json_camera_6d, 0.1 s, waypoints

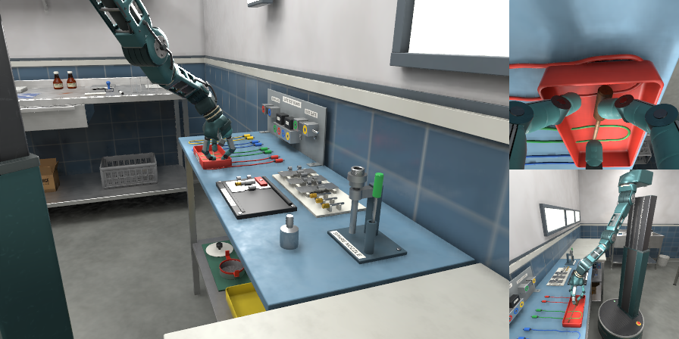R -130 -46 1291, -7 78 63, -96 -24 18, 39, tips 0 -23 153, 11 7 149, -40 23 153. Base. Camera 406, 0 -95 -32
{"arm": {"position": [-0.130, -0.046, 1.291], "rotation": [-0.286, 0.585, -0.759, -0.955, -0.236, 0.179], "gripper": 0.039, "thumb": [0.000, -0.023, 0.153], "index": [0.011, 0.007, 0.149], "middle": [-0.040, 0.023, 0.153]}, "base": [0.000, 0.000, 0.000]}

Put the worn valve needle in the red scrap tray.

{"arm": {"position": [-0.131, -0.041, 1.289], "rotation": [-0.290, 0.586, -0.757, -0.954, -0.243, 0.177], "gripper": 0.051, "thumb": [0.000, -0.023, 0.153], "index": [0.028, 0.017, 0.155], "middle": [-0.040, 0.023, 0.153]}, "base": [0.000, 0.000, 0.000]}
